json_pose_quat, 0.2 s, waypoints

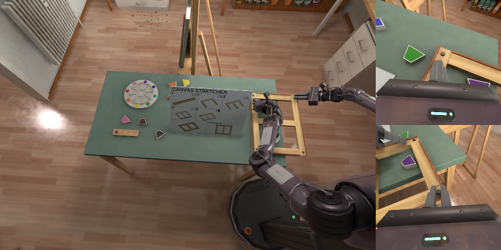R 641 -241 36, 50 64 -59, 78 -62 0, 10. L 684 21 33, 78 0 -63, 0 -100 1, 0. Base. Camera 177 586 1089, 39 -10 -92, -25 -97 0
{"right": {"position": [0.641, -0.241, 0.036], "rotation": [0.200, -0.802, -0.387, -0.409], "gripper": 0.010}, "left": {"position": [0.684, 0.021, 0.033], "rotation": [0.002, 0.903, 0.003, 0.430], "gripper": 0.000}, "base": [0.000, 0.000, 0.000]}

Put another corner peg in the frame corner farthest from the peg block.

{"right": {"position": [0.642, -0.242, 0.032], "rotation": [0.199, -0.803, -0.387, -0.409], "gripper": 0.000}, "left": {"position": [0.683, 0.022, 0.027], "rotation": [0.000, 0.906, 0.002, 0.424]}}
